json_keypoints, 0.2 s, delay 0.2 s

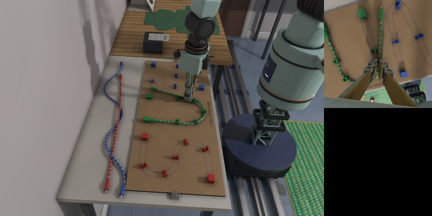R 562 257 26, 0 0 -100, -40 -92 0, 6. Camera 677 1101 757, 0 -72 -70, -100 -4 4
{"arm": {"points": [563.0, 257.3, 145.6, 567.6, 269.0, 25.6, 557.3, 245.6, 25.6]}}

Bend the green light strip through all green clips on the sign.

{"arm": {"points": [557.4, 257.9, 142.1, 561.9, 266.6, 22.1, 552.6, 248.9, 22.1]}}
